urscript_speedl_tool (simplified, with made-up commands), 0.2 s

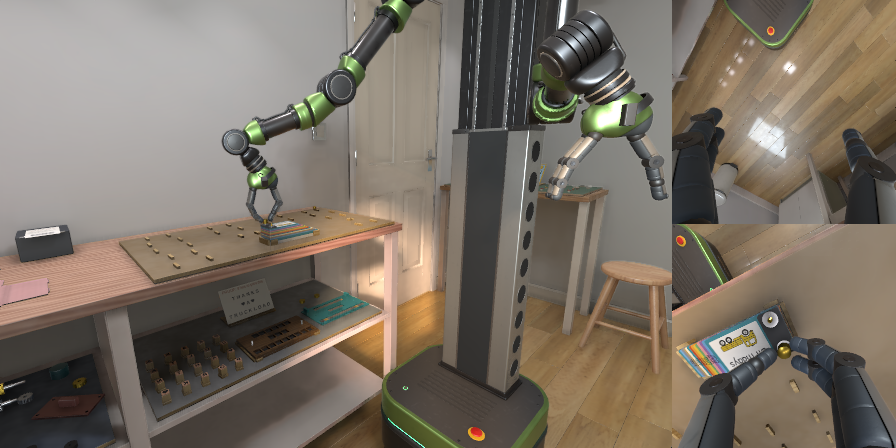R -223 203 1023, 0 100 -1, -93 -1 -37, 14, tips 0 -17 146, 12 15 147, -12 15 147. L 440 82 557, 0 100 0, 97 0 -25, 126, tips 0 75 145, 12 -74 147, -12 -74 147. Base. Camera 295, -1 22 98, 100 3 0

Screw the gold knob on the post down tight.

right: speedl(in_tool([-0.006, -0.002, 0.002, 0.02, -0.02, -2.08]), a=5)
right: rq_move(226)
right: set_thumb([0.000, 0.000, 0.000])
right: set_index([0.000, 0.000, 0.000])
right: set_middle([0.000, 0.000, 0.000])
left: speedl(in_tool([0.000, 0.000, 0.000, 0.00, 0.00, 0.00]), a=5)
left: rq_move(0)
left: set_thumb([0.000, 0.000, 0.000])
left: set_index([0.000, 0.000, 0.000])
left: set_middle([0.000, 0.000, 0.000])
set_base([0.000, 0.000, 0.00])
